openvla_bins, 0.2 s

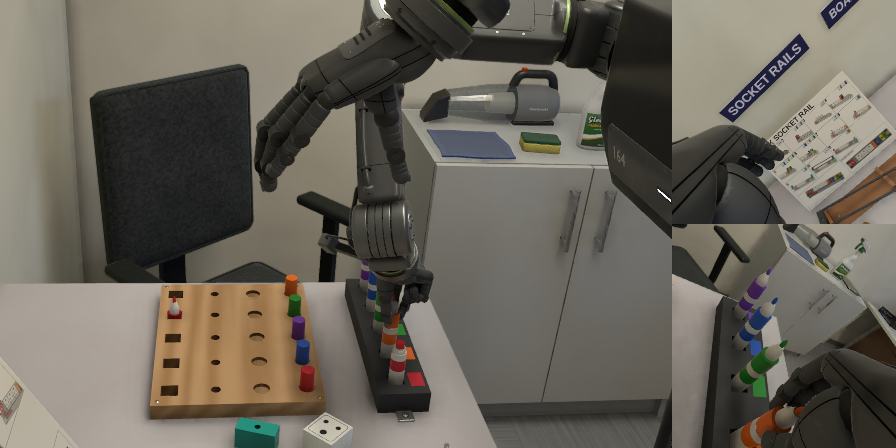R 79 127 1177, -8 90 43, 47 -35 81, 14, tips 13 27 104, 20 53 105, 5 52 105, -8 34 52, -17 33 46. L 0 -40 620, -7 90 44, 99 1 15, 81, tips 13 10 103, 18 -89 104, 3 -90 105, -11 -90 102, -24 -88 86. Base. Camera 720, 7 -90 -43

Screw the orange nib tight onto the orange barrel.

128 128 128 122 200 163 0 128 129 128 128 127 128 128 127 128 128 128 127 127 128 127 128 128 128 128 128 128 255 128 128 128 128 128 128 128 128 128 128 128 128 128 128 128 128 128 128
